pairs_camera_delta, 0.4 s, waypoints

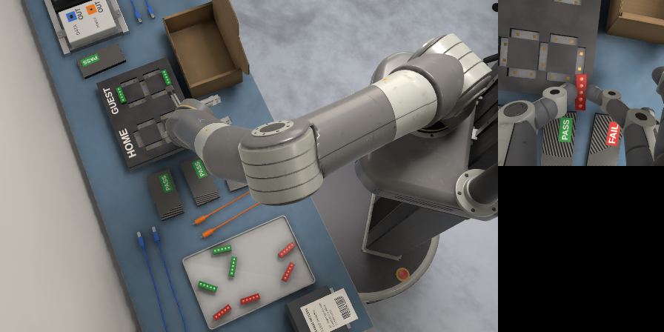R -153 -101 1357, -13 -6 99, 89 -45 9, 9, tips 0 -17 176, 30 95 176, 0 15 178, -30 94 176. Camera 1365, 0 -31 -95

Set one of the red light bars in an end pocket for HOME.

position x=-20 y=-32 z=+37 rotation rx=+0.4 ry=+1.0 rz=+3.4 grip=-9 thumb thumb_x=+0 thumb_y=+7 thumb_z=-3 index index_x=+0 index_y=+0 index_z=+0 middle middle_x=+0 middle_y=-11 middle_z=-4 ring ring_x=+0 ring_y=+0 ring_z=+0
